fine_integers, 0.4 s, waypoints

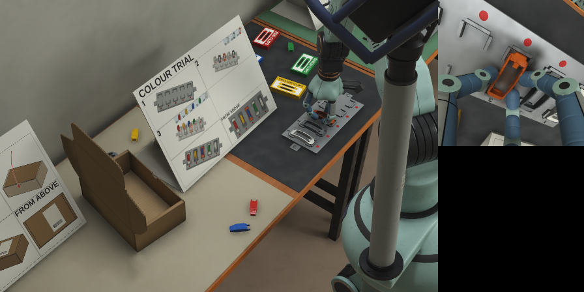R 318 -232 829, 0 0 -100, 0 100 0, 24, tips 0 -26 147, 14 11 145, -13 10 145. Base. Camera -333 1053 2131, 44 -55 -71, -78 -63 0
31771,-23167,82887,-29,-31407,-37,2381,0,-2561,14668,1356,1058,14508,-1329,1044,14490,0,0,0

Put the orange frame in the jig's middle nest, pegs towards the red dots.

31789,-23211,82627,-27,-31415,-30,927,0,-1942,14469,1358,662,14410,-1247,738,14400,-16,-15,-2
